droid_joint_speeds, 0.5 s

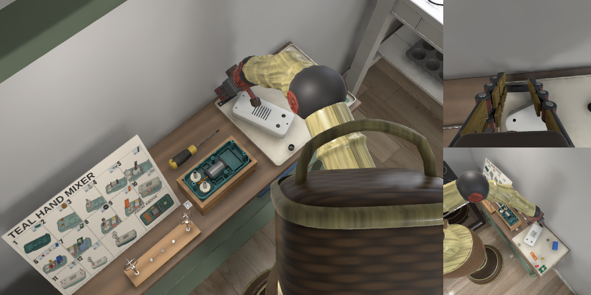R joints -2 25 43 76 30 14 -45, 739 56 66, 40 13 -91, 33 -94 1, 39. Torso joints 312. Base. Camera -38 339 1439, 39 -13 -91, -33 -94 -1

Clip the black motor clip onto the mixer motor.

[0.00, 0.05, 0.10, -0.09, 0.11, -0.06, -0.10, 0.71, 0.000, 0.000, 0.000, 0.000]
